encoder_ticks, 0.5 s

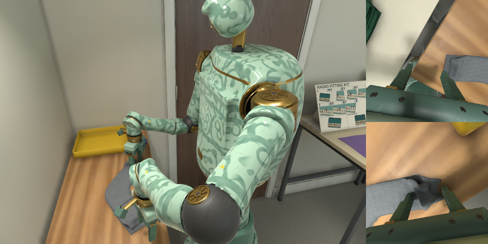R joints 11 8 -12 106 139 140 -8, 390 -201 15, 4 5 -100, -50 -86 -6, 64. L joints 83 47 -111 117 88 -80 120, 372 201 68, 6 0 -100, 35 -94 2, 64. Torso joints 424. Base. Camera 369 690 696, -19 -86 -48, -98 22 0
2178,2140,1907,3255,3627,3641,1962,64,2990,2581,784,3384,3049,1140,3417,64,424,0,0,2048

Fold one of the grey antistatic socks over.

2184,2127,1908,3239,3625,3628,1966,9,2990,2580,784,3382,3050,1140,3416,64,424,0,0,2048
